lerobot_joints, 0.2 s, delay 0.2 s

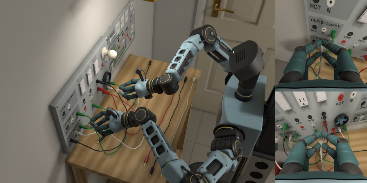R joints 134 -4 -106 88 -107 76 18, 539 101 224, 88 -2 -48, -11 -98 -17, 0, tips 19 -5 131, 19 7 131, -19 10 132, -19 -8 131. L joints 143 69 -126 121 -125 60 -12, 580 304 210, 89 10 -44, 18 -97 15, 0, tips 19 7 131, 19 -5 130, -19 -9 131, -19 10 131. Torso joints 566. Base. Camera 174 963 1169, 23 -66 -71, -94 -33 0
{"right_j1.pos": 134.3, "right_j2.pos": -3.9, "right_j3.pos": -106.3, "right_j4.pos": 87.9, "right_j5.pos": -106.9, "right_j6.pos": 75.8, "right_j7.pos": 18.1, "right_grip.pos": 0, "right_thumb_x.pos": 18.6, "right_thumb_y.pos": -4.9, "right_thumb_z.pos": 131.0, "right_index_x.pos": 18.6, "right_index_y.pos": 7.2, "right_index_z.pos": 131.3, "right_middle_x.pos": -18.6, "right_middle_y.pos": 9.6, "right_middle_z.pos": 131.9, "right_ring_x.pos": -18.6, "right_ring_y.pos": -8.5, "right_ring_z.pos": 131.4, "left_j1.pos": 142.5, "left_j2.pos": 69.2, "left_j3.pos": -125.8, "left_j4.pos": 121.3, "left_j5.pos": -125.1, "left_j6.pos": 59.6, "left_j7.pos": -12.3, "left_grip.pos": 0, "left_thumb_x.pos": 18.6, "left_thumb_y.pos": 7.5, "left_thumb_z.pos": 130.5, "left_index_x.pos": 18.6, "left_index_y.pos": -5.1, "left_index_z.pos": 130.4, "left_middle_x.pos": -18.6, "left_middle_y.pos": -8.9, "left_middle_z.pos": 130.9, "left_ring_x.pos": -18.6, "left_ring_y.pos": 9.9, "left_ring_z.pos": 130.8, "t1.pos": 565.9, "forward.pos": 0.0, "left.pos": 0.0, "turn_left.pos": 0.0}

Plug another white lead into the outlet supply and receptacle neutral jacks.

{"right_j1.pos": 124.9, "right_j2.pos": -11.0, "right_j3.pos": -111.4, "right_j4.pos": 72.2, "right_j5.pos": -113.8, "right_j6.pos": 63.8, "right_j7.pos": 12.6, "right_grip.pos": 0, "right_thumb_x.pos": 18.6, "right_thumb_y.pos": -0.8, "right_thumb_z.pos": 129.4, "right_index_x.pos": 18.6, "right_index_y.pos": 1.1, "right_index_z.pos": 128.6, "right_middle_x.pos": -18.6, "right_middle_y.pos": 0.3, "right_middle_z.pos": 128.3, "right_ring_x.pos": -18.6, "right_ring_y.pos": -0.7, "right_ring_z.pos": 128.2, "left_j1.pos": 136.8, "left_j2.pos": 71.0, "left_j3.pos": -121.3, "left_j4.pos": 110.7, "left_j5.pos": -114.7, "left_j6.pos": 44.8, "left_j7.pos": -31.2, "left_grip.pos": 0, "left_thumb_x.pos": 18.6, "left_thumb_y.pos": 4.6, "left_thumb_z.pos": 129.5, "left_index_x.pos": 18.6, "left_index_y.pos": 0.7, "left_index_z.pos": 127.6, "left_middle_x.pos": -18.6, "left_middle_y.pos": -1.7, "left_middle_z.pos": 128.1, "left_ring_x.pos": -18.6, "left_ring_y.pos": 3.2, "left_ring_z.pos": 128.0, "t1.pos": 566.7, "forward.pos": 0.2, "left.pos": 0.0, "turn_left.pos": 0.0}
